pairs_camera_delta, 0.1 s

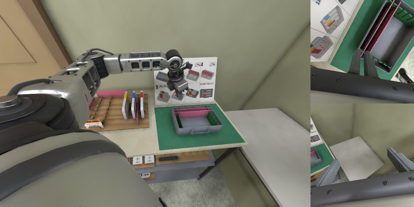R 470 -7 -77, 54 -10 83, 84 -3 -55, 110. L 128 -39 553, 29 61 74, 39 63 -67, 10. Base. Head 42 43. Camera 501, 0 -73 -68

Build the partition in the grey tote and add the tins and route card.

R: position x=+0 y=+0 z=+0 rotation rx=+0.0 ry=+0.1 rz=+0.0 | L: position x=-56 y=-8 z=+4 rotation rx=+0.0 ry=-5.2 rz=-5.5 grip=+1 | base forward=+0 left=+0 turn_left=+0.0 | head pan=-0.2 tilt=+0.0
